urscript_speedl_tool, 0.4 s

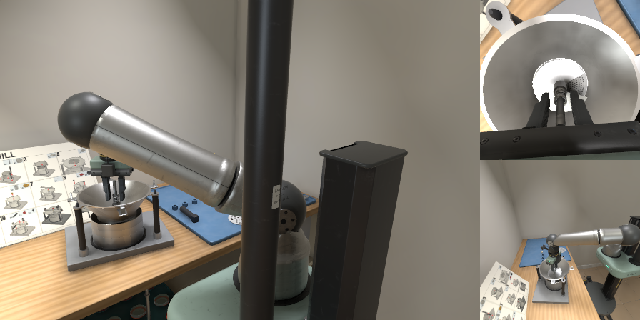R -370 402 913, 0 100 0, 100 0 5, 30. Base. Camera 567, 1 29 96, 100 -2 0

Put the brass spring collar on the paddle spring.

speedl(in_tool([0.016, 0.031, -0.179, 0.00, 0.00, -0.04]), a=5)
rq_move(185)
set_base([0.000, 0.000, 0.000])
